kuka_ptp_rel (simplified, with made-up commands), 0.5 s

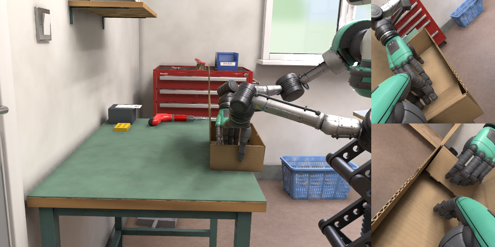R joints 56 21 -52 75 78 -71 -55, 527 -3 795, 2 3 -100, 0 100 3, 96, tips 16 -11 122, 21 106 124, 4 107 125, -12 107 122, -28 105 102. L joints 44 36 -29 85 84 -86 -66, 510 163 832, 1 -9 -100, 0 100 -9, 44, tips 14 -17 124, 21 -76 125, 4 -77 125, -13 -73 121, -27 -74 109. Torso joints 234. Base. Camera 624 1189 1152, 5 -97 -22, -100 -6 2

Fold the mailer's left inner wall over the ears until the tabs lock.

L: PTP_REL {A1 0.51, A2 -0.51, A3 -2.05, A4 -0.50, A5 -3.01, A6 0.20, A7 0.76}
L: GRIP(44.7)
L: SET_thumb({thumb_x 0.5, thumb_y 1.5, thumb_z 0.1})
L: SET_index({index_x 0.0, index_y -0.5, index_z 0.0})
